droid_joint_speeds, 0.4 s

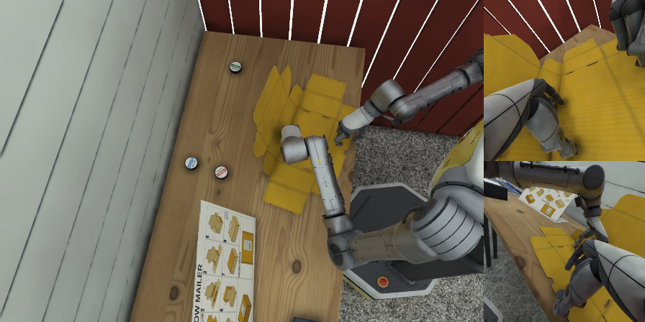R joints 12 37 -61 120 31 -45 13, 386 -16 41, -11 25 -96, 53 83 15, 27, tips 15 20 122, 17 79 124, 6 47 80, -11 44 71. L joints 10 15 -30 103 26 -68 -12, 538 103 19, -2 1 -100, -68 73 3, 56, tips 11 -1 134, 16 -100 135, 7 -47 80, -11 -43 72. Torso joints 841. Base. Camera 260 577 1388, 26 -21 -94, -76 -64 -7

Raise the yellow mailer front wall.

[-0.04, -0.07, -0.07, -0.20, 0.02, 0.18, -0.11, 0.76, 0.001, 0.006, 0.000, 0.002, -0.004, -0.002, 0.000, 0.002, 0.000, 0.000, -0.001, 0.000, 0.00, -0.01, -0.01, -0.09, 0.00, 0.07, -0.03, 0.46, 0.000, 0.000, 0.000, 0.001, -0.003, 0.000, 0.000, 0.000, 0.000, 0.000, 0.000, 0.000, -0.001, 0.000, 0.000, 0.000]
